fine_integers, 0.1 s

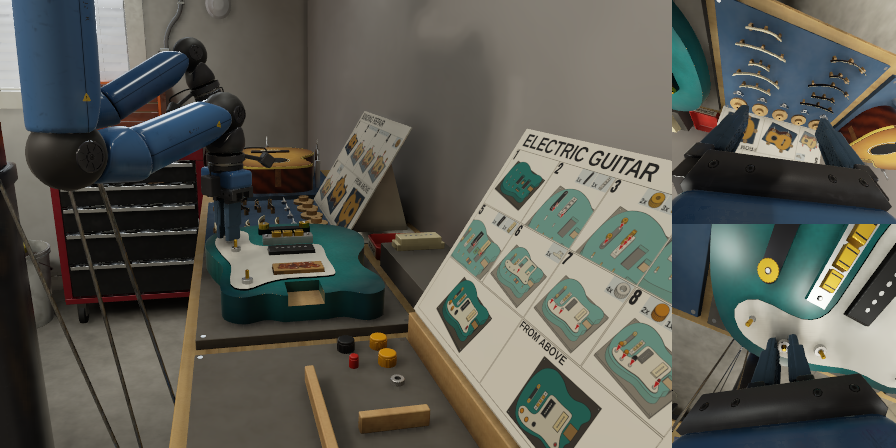R 293 -24 946, -1 0 -100, 48 -88 0, 16. L 352 286 1065, 37 0 -93, 0 100 0, 94. Base. Camera 151 -1036 1260, 32 90 -28, 94 -33 1
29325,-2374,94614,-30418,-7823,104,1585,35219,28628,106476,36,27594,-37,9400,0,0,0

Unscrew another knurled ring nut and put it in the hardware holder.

29352,-2512,96690,-30452,-7690,106,783,35217,28625,106477,37,27592,-37,9400,7,21,1
